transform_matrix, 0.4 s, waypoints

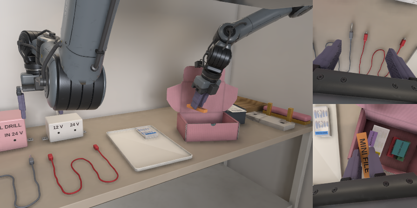R 418 -240 142, 40 3 -91, 5 -100 -1, 19. L 542 295 155, 0 0 -100, -4 -100 0, 94. Base. Camera -241 382 380, 81 -53 -26, -54 -84 3
right matrix: 0.913 0.050 0.404 0.418 0.043 -0.999 0.026 -0.240 0.405 -0.006 -0.914 0.142; gripper: 0.019
left matrix: 0.999 -0.039 0.003 0.542 -0.039 -0.999 -0.004 0.295 0.004 0.004 -1.000 0.155; gripper: 0.094
base: 0.000 0.000 0.000

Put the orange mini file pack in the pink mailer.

right matrix: 0.844 -0.383 0.375 0.431 -0.351 -0.924 -0.153 -0.287 0.405 -0.002 -0.914 0.123; gripper: 0.017
left matrix: 0.999 -0.039 0.003 0.542 -0.039 -0.999 -0.003 0.295 0.003 0.003 -1.000 0.155
base: 0.000 0.000 0.001
